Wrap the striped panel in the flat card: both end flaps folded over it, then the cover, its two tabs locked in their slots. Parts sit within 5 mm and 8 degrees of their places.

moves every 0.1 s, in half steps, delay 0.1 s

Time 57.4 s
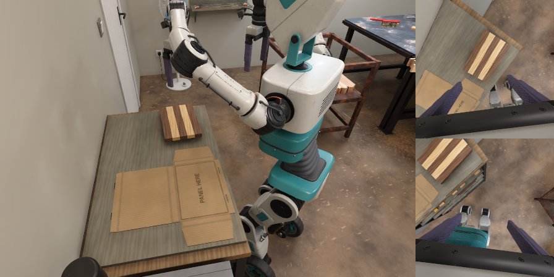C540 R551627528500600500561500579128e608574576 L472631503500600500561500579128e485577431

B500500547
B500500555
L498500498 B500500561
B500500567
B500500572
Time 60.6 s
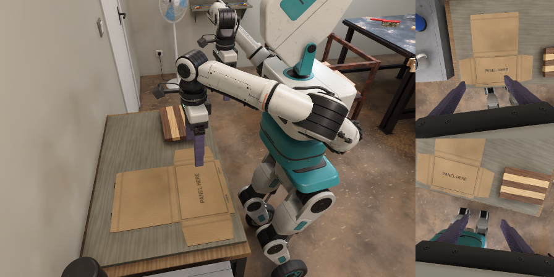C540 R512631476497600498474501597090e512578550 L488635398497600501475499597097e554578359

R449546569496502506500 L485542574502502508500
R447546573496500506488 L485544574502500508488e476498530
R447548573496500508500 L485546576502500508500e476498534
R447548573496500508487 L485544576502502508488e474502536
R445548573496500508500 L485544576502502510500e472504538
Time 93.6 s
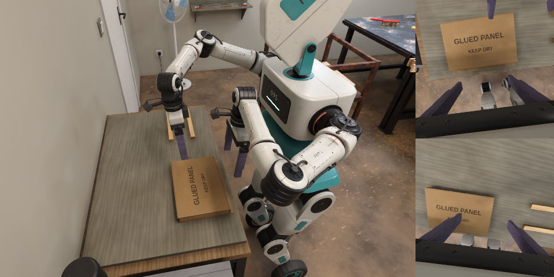C540 R475667440510599500482502598128e494596510 L520671421490600498481500598128e541616350

hold
hold
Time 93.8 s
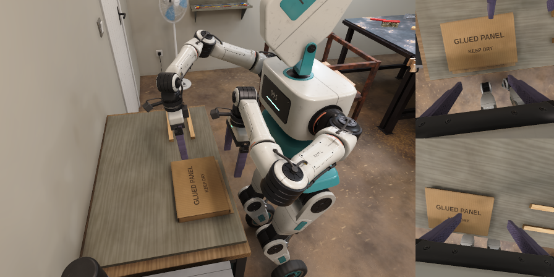C540 R475667440510599500482502598128e494596510 L520671421490600498481500598128e541616350

hold
hold
hold
hold
hold
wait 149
done
